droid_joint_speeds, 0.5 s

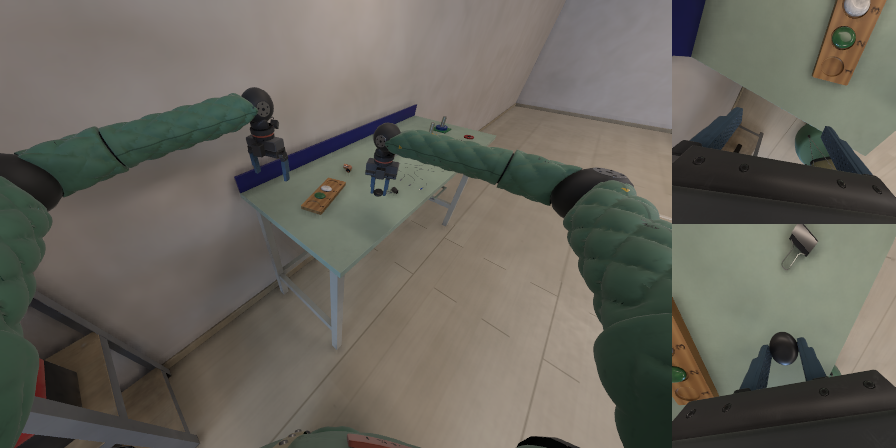R joints 82 38 -85 89 -96 90 -109, 873 -179 72, 0 0 -100, -34 -94 0, 37. L joints 89 43 -83 96 89 -96 27, 830 205 178, 0 0 -100, -45 -90 0, 110. Torso joints 599. Camera 149 -1 564, 74 -1 -68, -2 -100 0

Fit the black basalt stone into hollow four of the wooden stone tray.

[0.02, -0.18, 0.03, -0.20, -0.01, 0.04, 0.71, 0.69, 0.00, 0.00, 0.00, 0.00, 0.00, 0.00, 0.00, 0.00, 0.000]
